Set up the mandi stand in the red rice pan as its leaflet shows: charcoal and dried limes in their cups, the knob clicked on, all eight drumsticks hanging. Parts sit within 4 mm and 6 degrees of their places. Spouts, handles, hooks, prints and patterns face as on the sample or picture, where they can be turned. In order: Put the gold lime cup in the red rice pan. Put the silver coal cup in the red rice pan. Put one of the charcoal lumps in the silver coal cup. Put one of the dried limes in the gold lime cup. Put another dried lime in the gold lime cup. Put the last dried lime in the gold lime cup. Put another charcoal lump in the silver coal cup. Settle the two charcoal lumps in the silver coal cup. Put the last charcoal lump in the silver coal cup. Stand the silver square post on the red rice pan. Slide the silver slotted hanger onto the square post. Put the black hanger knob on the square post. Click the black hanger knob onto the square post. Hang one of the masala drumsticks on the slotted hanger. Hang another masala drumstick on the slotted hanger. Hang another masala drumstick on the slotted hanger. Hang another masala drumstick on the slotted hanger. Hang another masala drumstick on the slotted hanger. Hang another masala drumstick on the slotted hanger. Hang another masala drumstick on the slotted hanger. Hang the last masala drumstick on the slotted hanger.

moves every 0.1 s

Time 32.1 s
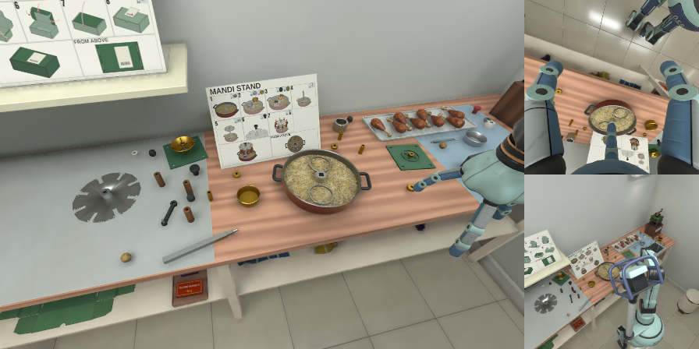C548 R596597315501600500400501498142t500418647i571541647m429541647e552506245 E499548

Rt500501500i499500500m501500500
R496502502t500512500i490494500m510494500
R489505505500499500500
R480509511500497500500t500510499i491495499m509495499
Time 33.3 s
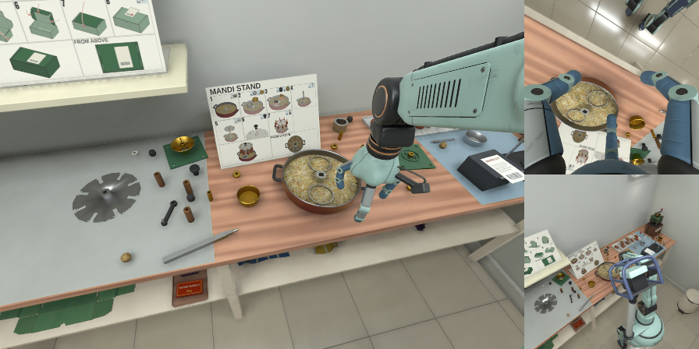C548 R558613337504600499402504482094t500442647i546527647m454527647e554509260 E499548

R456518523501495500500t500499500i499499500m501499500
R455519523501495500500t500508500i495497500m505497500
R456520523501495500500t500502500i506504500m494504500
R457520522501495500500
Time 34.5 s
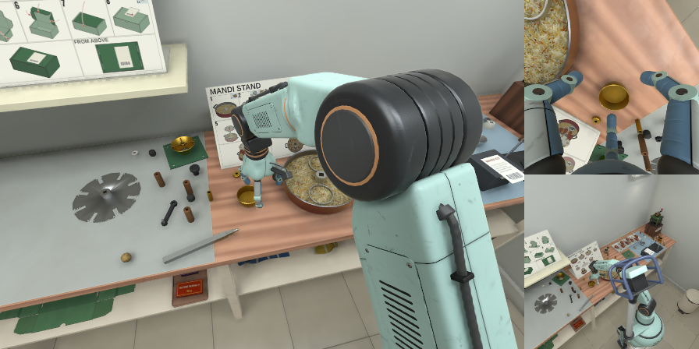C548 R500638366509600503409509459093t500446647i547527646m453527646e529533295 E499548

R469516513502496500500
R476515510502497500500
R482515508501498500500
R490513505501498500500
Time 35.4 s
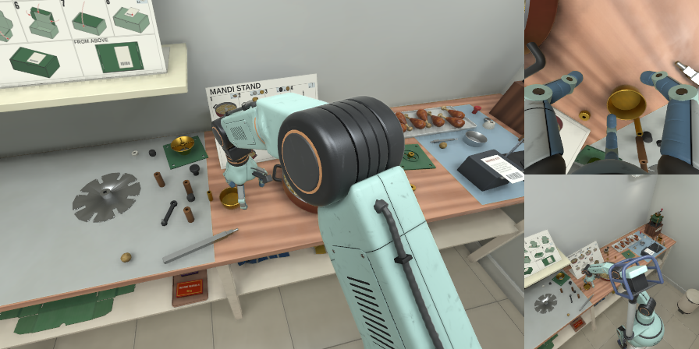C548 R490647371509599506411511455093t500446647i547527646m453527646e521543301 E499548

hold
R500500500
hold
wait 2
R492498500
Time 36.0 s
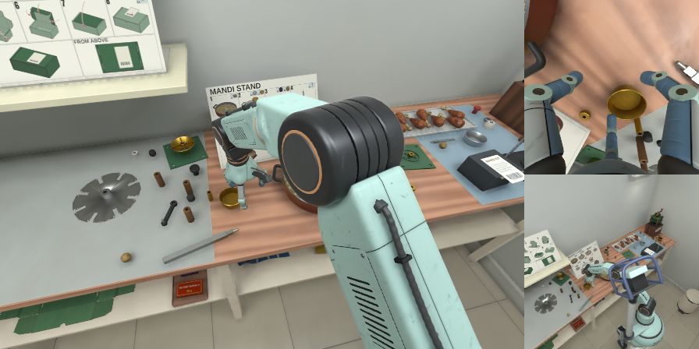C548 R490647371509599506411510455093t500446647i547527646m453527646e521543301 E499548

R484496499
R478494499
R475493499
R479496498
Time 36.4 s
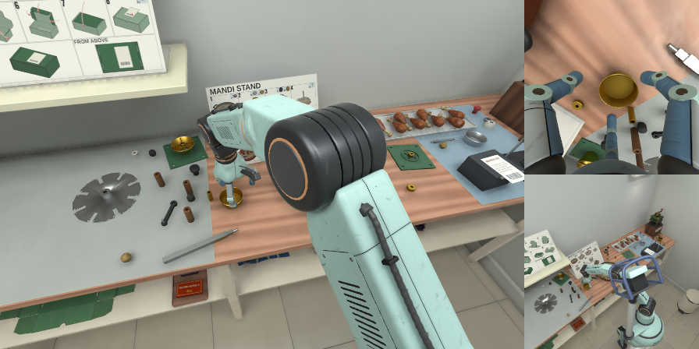C548 R481645370509599506411511455093t500446647i547527646m453527646e517545301 E499548

R485500499
R492504500
R498507500
R500505500
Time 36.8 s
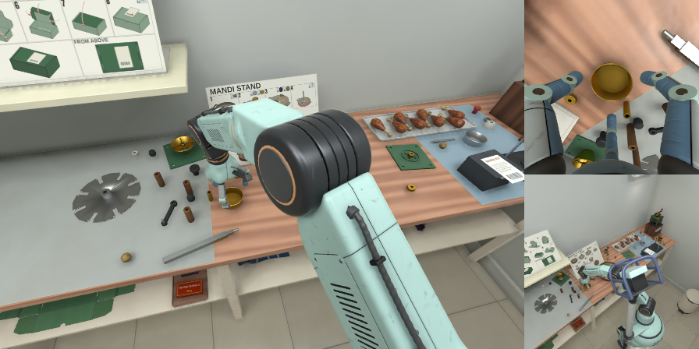C548 R476646370509599506411511455093t500446647i547527646m453527646e515548301 E499548

hold
hold
hold
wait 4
R501506501
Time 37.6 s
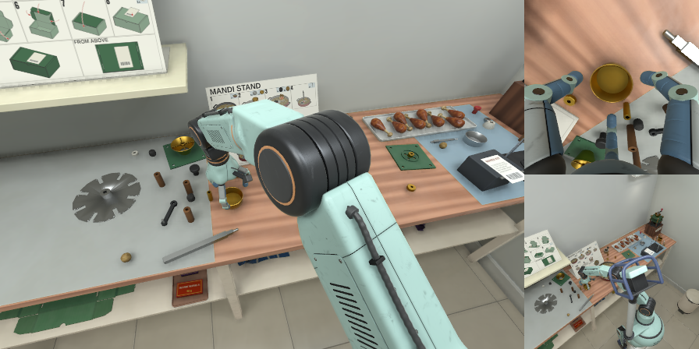C548 R476647370509599506411510455093t500446647i547527646m453527646e514548301 E499548

R502512501499501500500
R502516501
R502517501500500500500
R501514501
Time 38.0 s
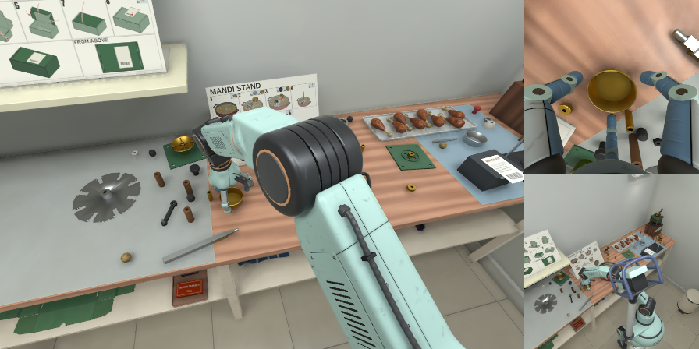C548 R477654371509599505411510455093t500446647i547527646m453527646e514551303 E499548

R501510500
R500505500
hold
R500500500
hold
Rt500505500i496497500m504497500
hold
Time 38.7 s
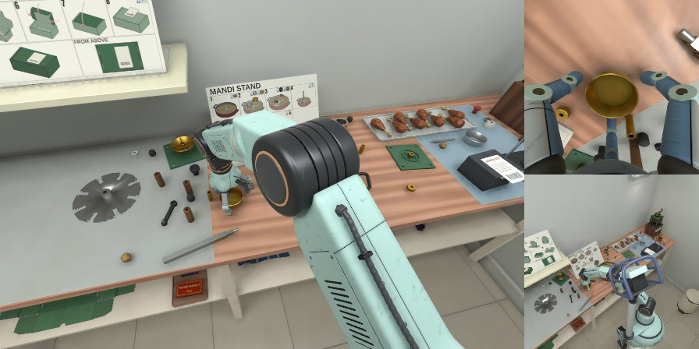C548 R477656371509599505411510455091t500446647i546527646m454527646e514552304 E499548

Rt500505500i495497500m505497500
Rt500505500i495498500m505498500
Rt500505500i495498500m505498500
Rt500505500i496498500m504498500
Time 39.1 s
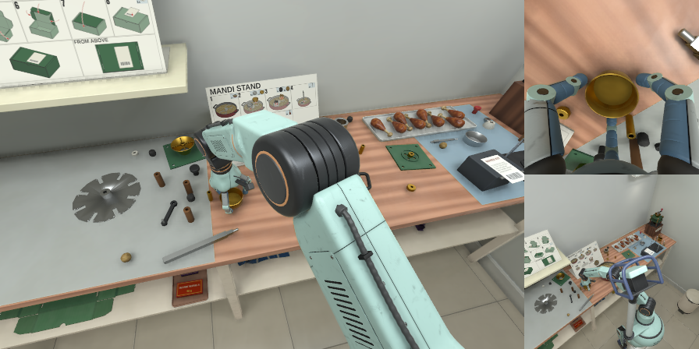C548 R477656371509599505411510455078t500453647i540524646m460524646e514552304 E499548

Rt500505500i496497500m504497500
Rt500505500i496497500m504497500
Rt500505500i496497500m504497500
Rt500502500i497499500m503498500
Rt500507498i491495498m509494498
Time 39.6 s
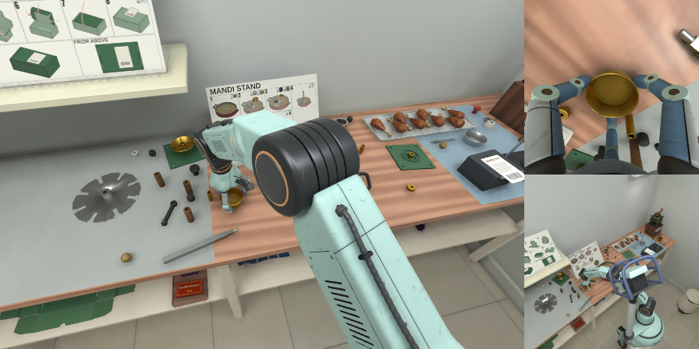C548 R477656371509599505411510455071t500457647i537522647m462522647e514552304 E499548

Rt500512497i484491496m516491496
Rt500514497i482490495m518489495
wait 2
R500497500
R500494501
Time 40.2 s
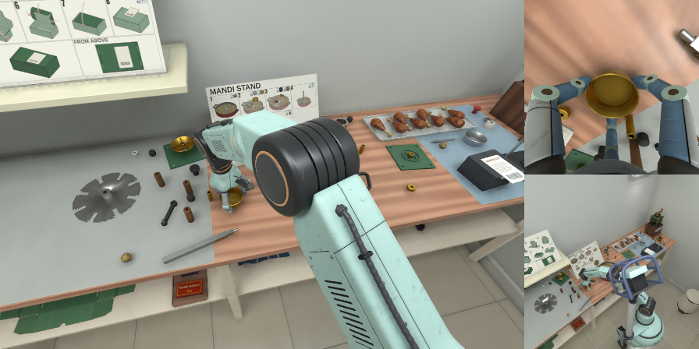C548 R477655371509599505411510455068t500459646i536521646m463521646e514552304 E499548

R503487502
R508480503500499500500
R518474508500497500500
R527472512500495500500
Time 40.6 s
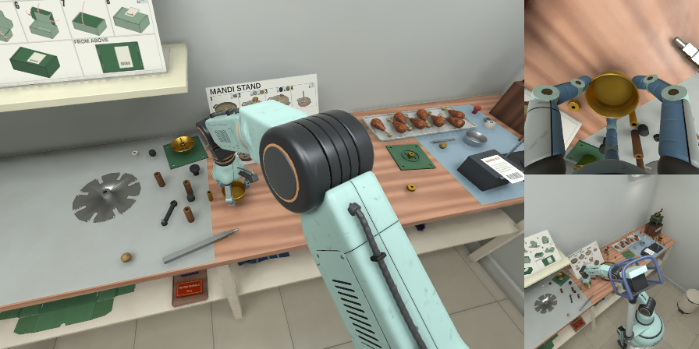C548 R482647373509599505412510453068t500459646i536521646m463521646e517548302 E499548

R535473516500495500500
R540475518500494500500
R543479520500494500500
R545483521500494500500
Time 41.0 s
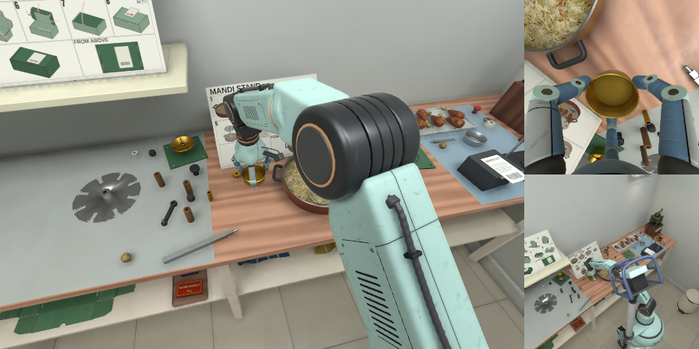C548 R499636380508599506417510446068t500459646i536521646m463521646e526542302 E499548

R545487521500495499500
R546490521500495499500
R546492521500495500500
R546492521500495500500
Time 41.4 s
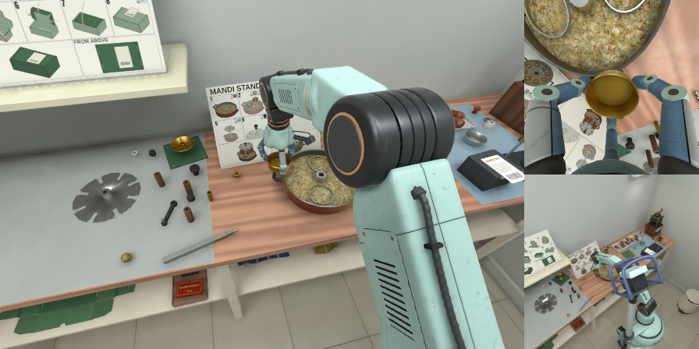C548 R519631389508600506421510439068t500459646i536521646m463521646e536542305 E499548

R548495521500494500500
R547498521500494500500
R544502520501494499500
R539506518501495499500
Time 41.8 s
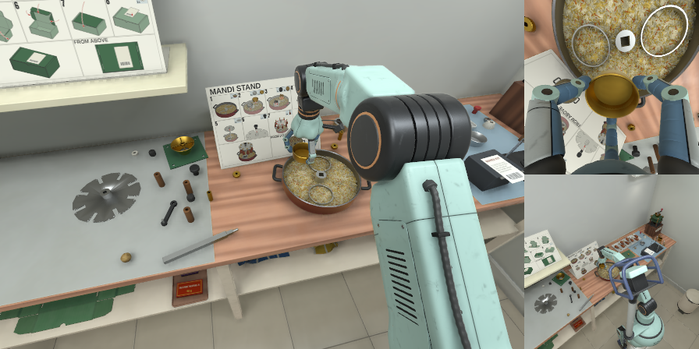C548 R539630398507599507427510432068t500459646i536521646m463521646e544547310 E499548

R533510515500495500500
R527513512500496500500
R520514509501497500500
R514513506501498500500
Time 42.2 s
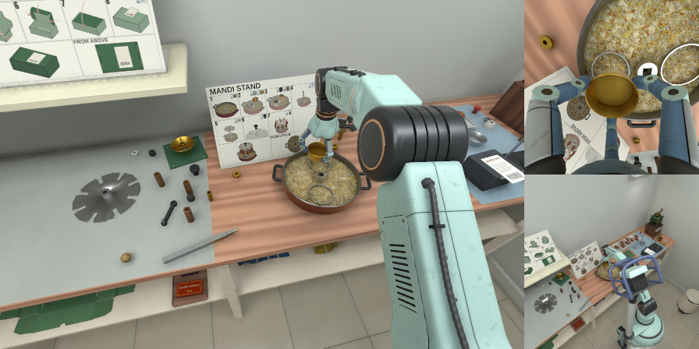C548 R552635403506600508432510428068t500459646i536521646m463521646e550553314 E499548

R507512503
R503509502
hold
hold
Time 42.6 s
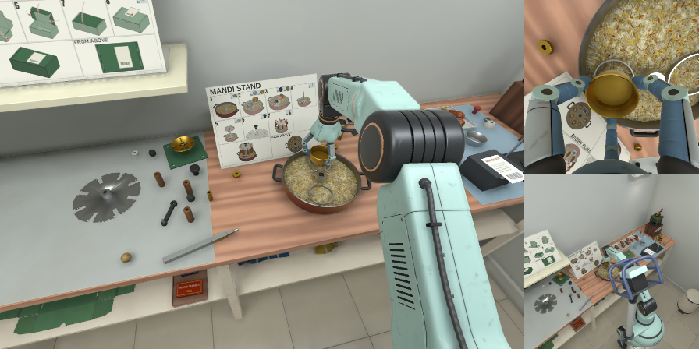C548 R554639404506599508432510427068t500459646i536521646m463521646e551555315 E499548

hold
hold
hold
R502507500500499498500
R504514500
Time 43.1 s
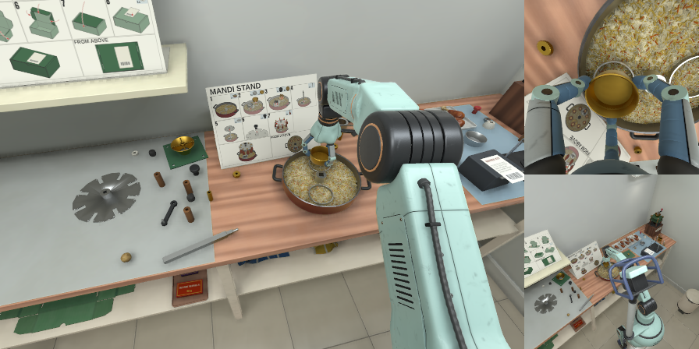C547 R555641405508599508433511427068t500459646i536521646m463521646e551555316 E499548

R503515500499500498500
R502512500
R500511499
R500510499
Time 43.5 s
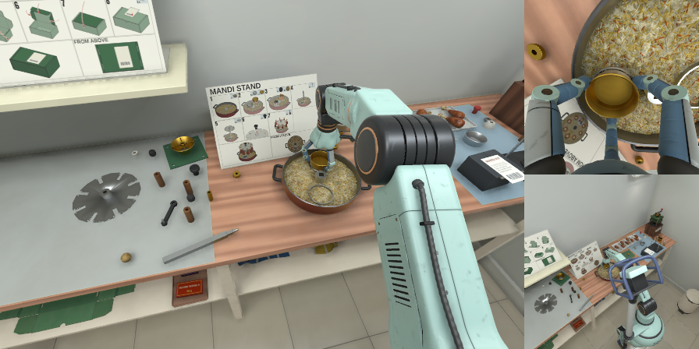C548 R555647404509599507433511427068t500459646i536521646m463521646e551558317 E499548

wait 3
Rt500510498i488493497m513493497
Rt500503499i496498499m505498499
Rt500499500i501501500m499500500
Rt500497500i502502500m497501500
Rt500495500i504502500m496502500
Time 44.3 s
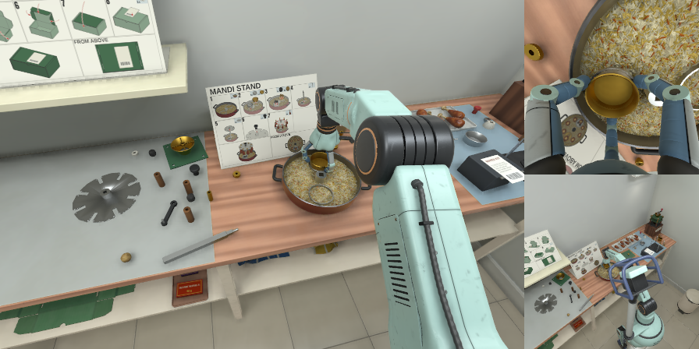C548 R555647404509599507433511427072t500457646i538522646m461522646e551558317 E499548

R500500500t500490500i508504500m492504500
Rt500492500m494503500
Rt500496500i504502500m497502500
hold
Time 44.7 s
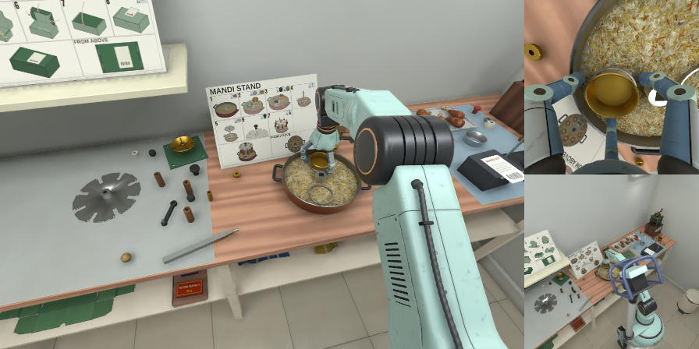C548 R555647404509599507433512427087t500448646i544525646m455526646e551558317 E499548

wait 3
R500497500t500497500i503502500m498501500
R500493500
R500488500m498501500
R502484500500501500500
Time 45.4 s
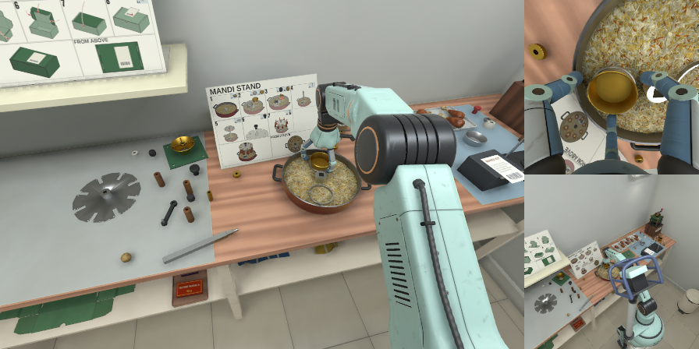C548 R555645404509599507433512427092t500446646i547527646m454527646e551557317 E499548

R510482497500504500500
R521481494500507501500
R534485491500511502500
R543492489500515502500
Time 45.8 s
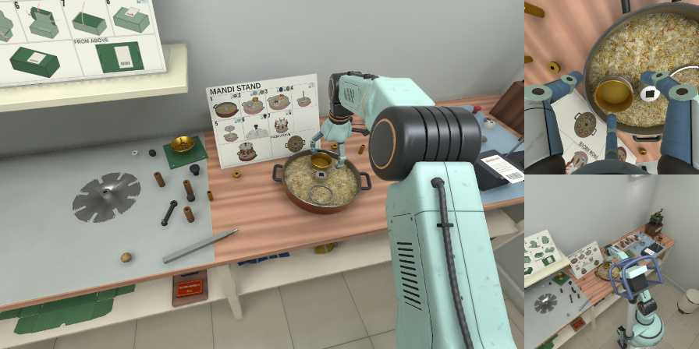C548 R564637402508599507425511435093t500446646i547527646m453527646e555552314 E499548

R547497487500516501500
R548498486501515501500
R548500486501515502500
R547501485500514502500
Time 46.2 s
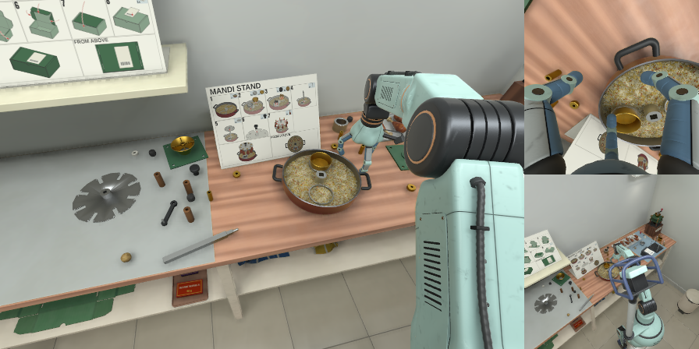C548 R586636396507600506411509454093t500446646i547527646m453527646e565548311 E499548

R547502485500514501500
R549503485501515501500
R547505485501514501500
R546507484500514501500
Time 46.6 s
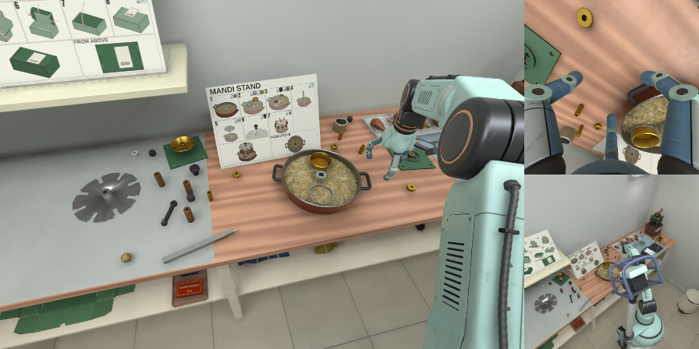C548 R604637390506600506404507472093t500446646i547527646m453527646e575547308 E499548

R545510484500514501500
R541511486501512501500
R536510487501511500500
R531509488501510500500
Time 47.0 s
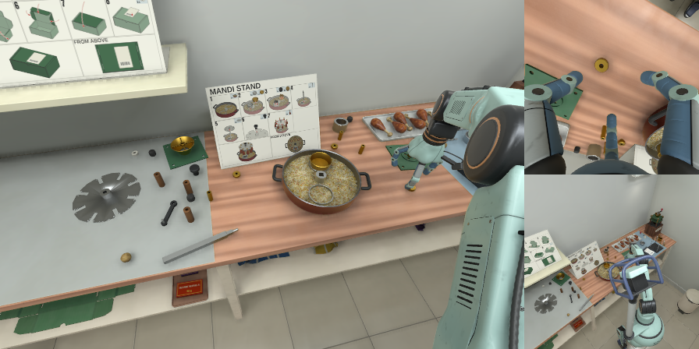C548 R625642382505600506400506494093t500446646i547527646m453527646e584549306 E499548

R527508490501508500500
R522505492501507500500
R518503494500505500500
R512502496500503500500
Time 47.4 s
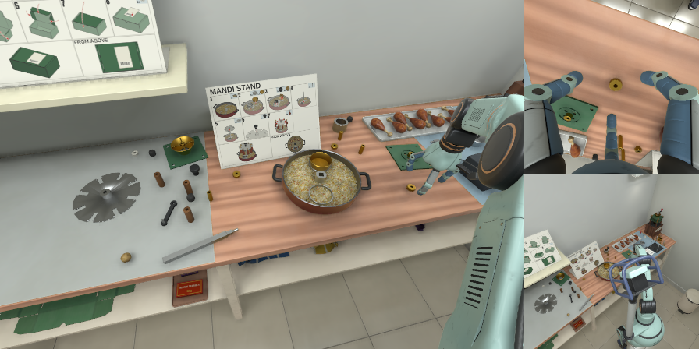C548 R635644378505600506400505505093t500446646i547527646m453527646e589551305 E499548

R506501498500502500500
R502500500
hold
hold
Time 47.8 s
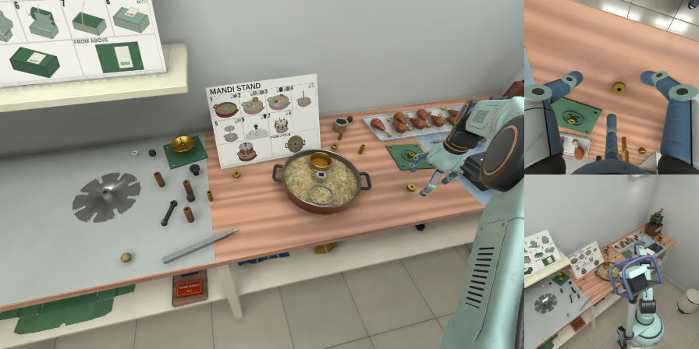C548 R637645378505600506400505506093t500446646i547527646m453527646e590552305 E499548

hold
B501498501
B504495502
B506491503
B509487504
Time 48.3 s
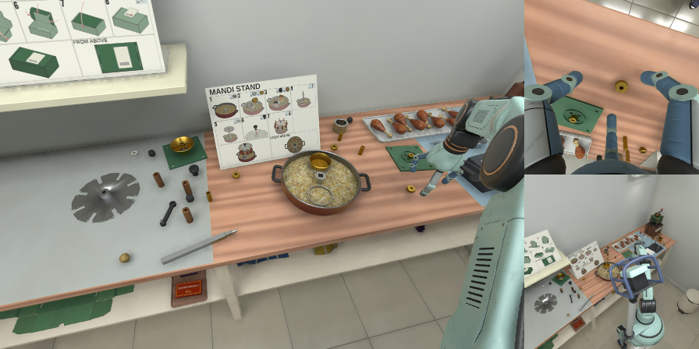C547 R637644378506600506400505506093t500446646i547527646m453527646e590552305 E499548

B511483506
B514480507
B516477508
B518474509
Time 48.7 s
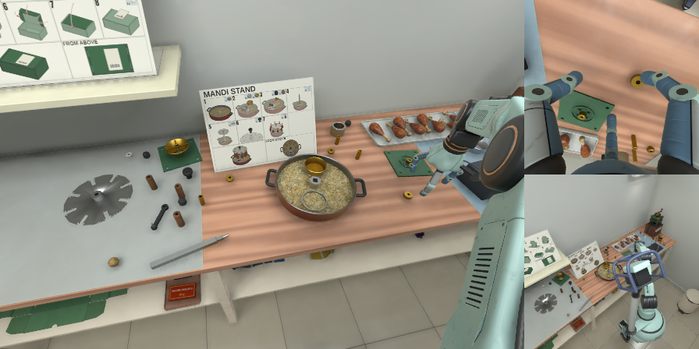C547 R637645378506600506400505506093t500446646i547527646m453527646e590552305 E499548

B520471510
B521470510
B522468511
B524465512
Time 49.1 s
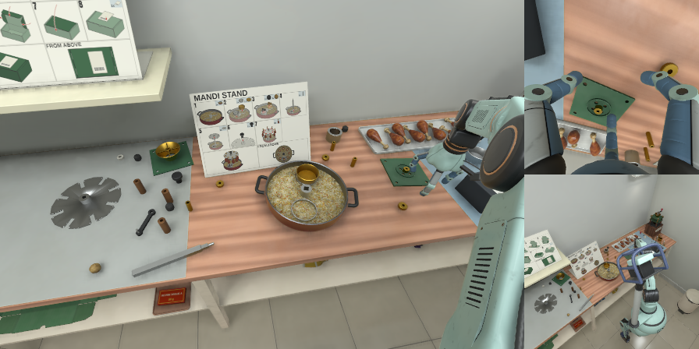C547 R637644378506600506400505506093t500446646i547527646m453527646e590552305 E499548

B525463513
B525463513
B525463513
B526463513
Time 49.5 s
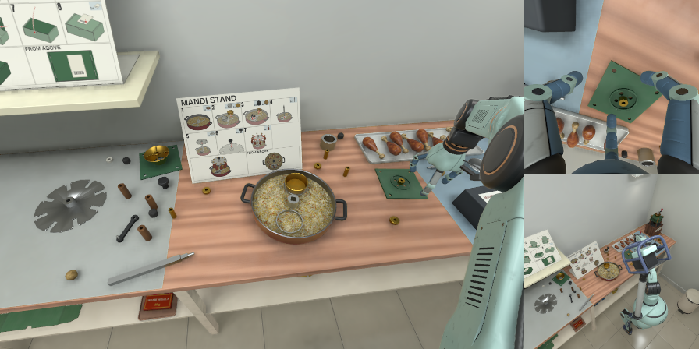C548 R636645378505600506400505506093t500446646i547527646m453527646e590552305 E499548

B527462513
B526463512
B524464512
B523466512
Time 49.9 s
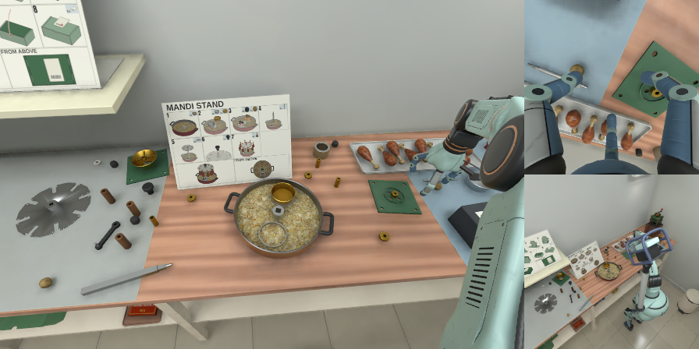C548 R636645377505600506400505506093t500446646i547527646m453527646e590552305 E499548

B523467512
B521469511
B520471510
B518475508
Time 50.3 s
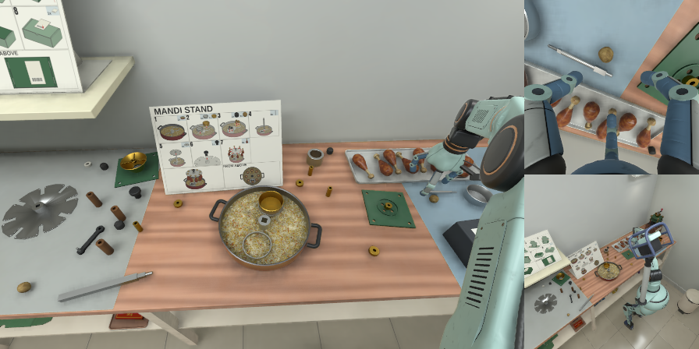C548 R636645377505600506400505506093t500446646i547527646m453527646e590552305 E499548

B516477508
B513480507
B511483506
B509487504
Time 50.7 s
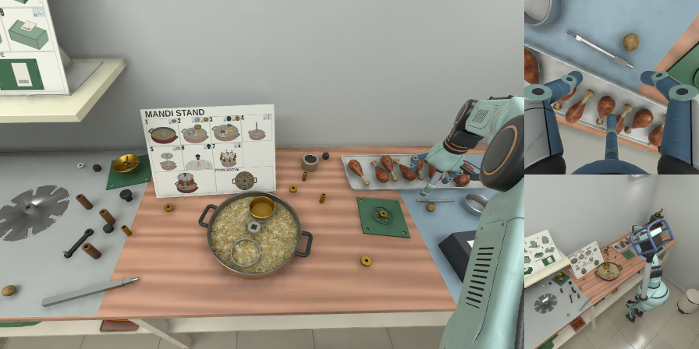C548 R636645378505600506400505506093t500446646i547527646m453527646e590552305 E499548

B506491503
B504495502
hold
hold
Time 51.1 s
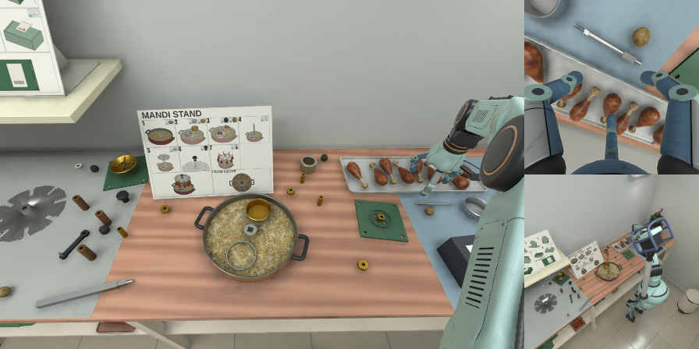C548 R636645378505600506400505506093t500446646i547527646m453527646e590552305 E499548

hold
hold
hold
R512497495500504501500
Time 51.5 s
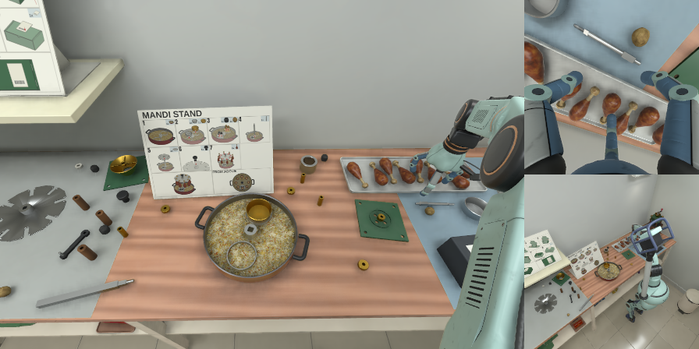C548 R636645378505600506400505506093t500446646i547527646m453527646e590552305 E499548

R525494488501508501500
R535494484501511501500
R539496483501513501500
R541501484502513501500
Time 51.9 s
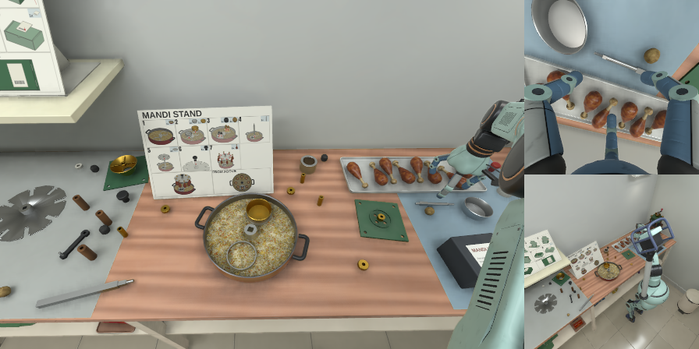C547 R648642372505600507402503519093t500446646i547527646m453527646e597553302 E499548

R541505483502513501500
R537504484501512501500
R533501485501511501500
R528498487501510500500
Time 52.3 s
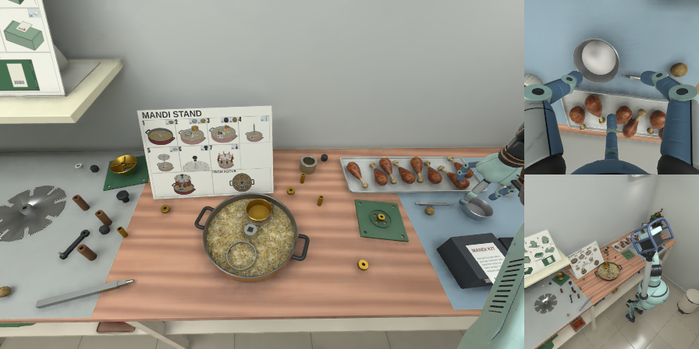C548 R666643364504600508408501540093t500446646i547527646m453527646e606558299 E499548

R524499488501508500500
R519503492501506500500
R514508494500504500500
R507509498500502500500
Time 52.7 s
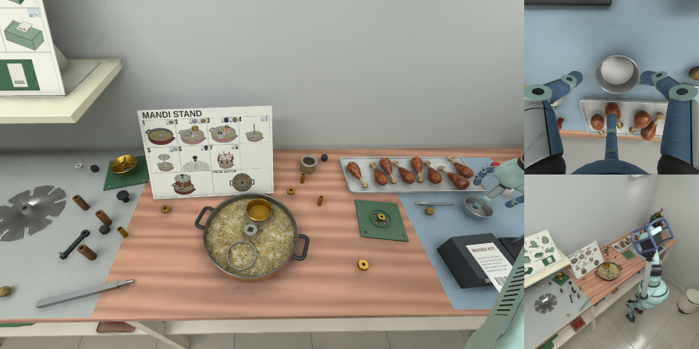C548 R675645360505600509412500548093t500446646i547527646m453527646e611562297 E499548

R502507500
R501504500
hold
R500500500
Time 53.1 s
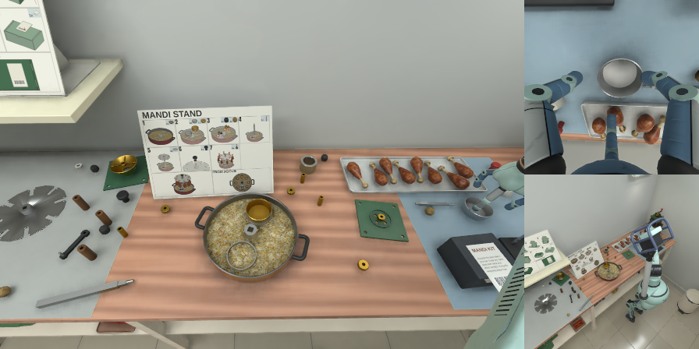C548 R676647360505599509413500549093t500446646i547527646m453527646e611563297 E499548

hold
hold
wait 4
R494503495500501499500
R488507491
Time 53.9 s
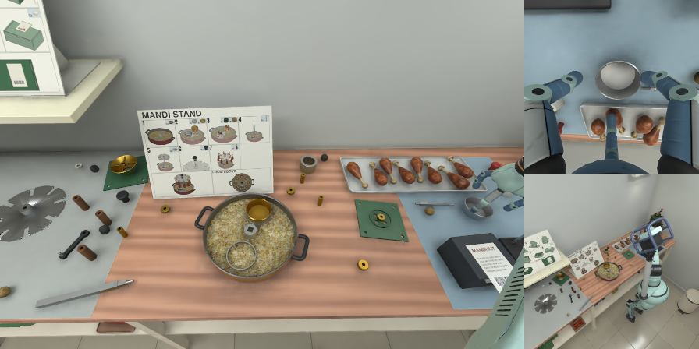C548 R674648359506599509413500550093t500446646i547527646m453527646e610561297 E499548

R490512494
R496518498
R500519501
R500514501
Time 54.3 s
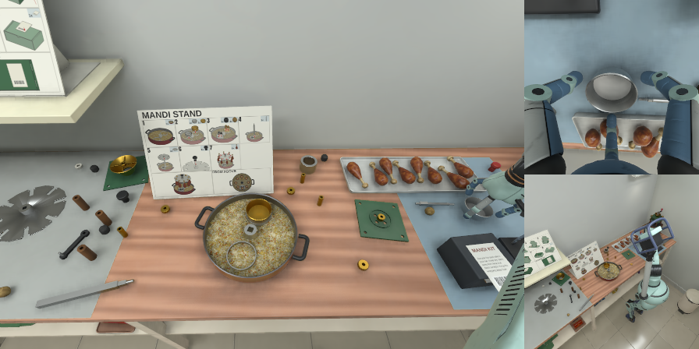C548 R672655358506599509413501550093t500446646i547527646m453527646e610560297 E499548

R500507501
hold
R500500500
hold
Rt500505500i495497500m505497500
hold
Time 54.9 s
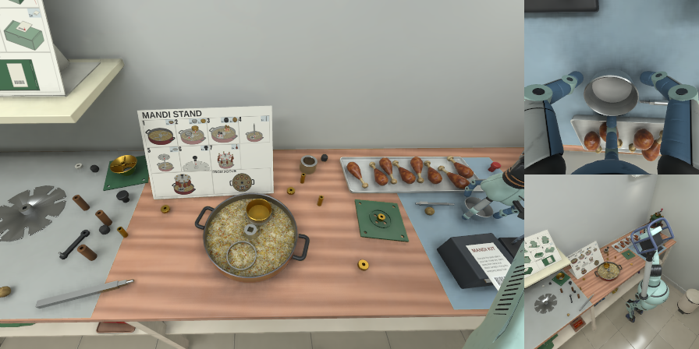C548 R673656358506599509413501550088t500448646i545526646m455526646e610561297 E499548

Rt500505500
Rt500505500i495497500m505497500
Rt500505500
Rt500505500i496497500m504498500
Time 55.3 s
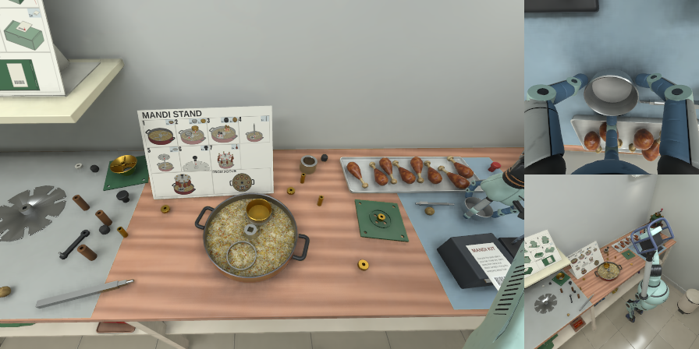C548 R673656358506599509413501550076t500454646i540523646m461523646e610561297 E499548

Rt500505500i496498500m504498500
Rt500505500i496498500m504498500
Rt500505500i496498500m504497500
Rt500502500m503498500
Rt500507499i490494498m510494498
Rt500512497i484491496m516490496
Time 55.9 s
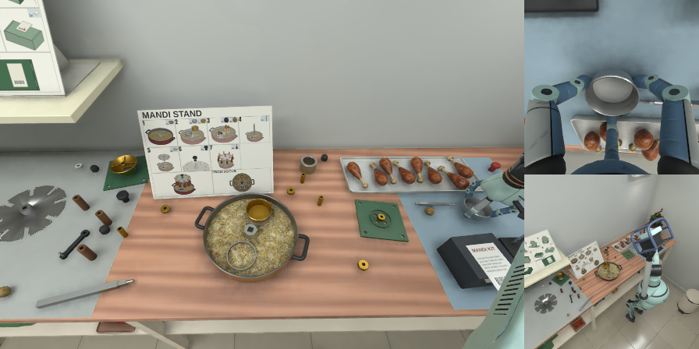C548 R673656358506599509413501550070t500457647i537521647m463522647e610561297 E499548

Rt500514497i483490495m518489495
hold
hold
R500498500
R499494500
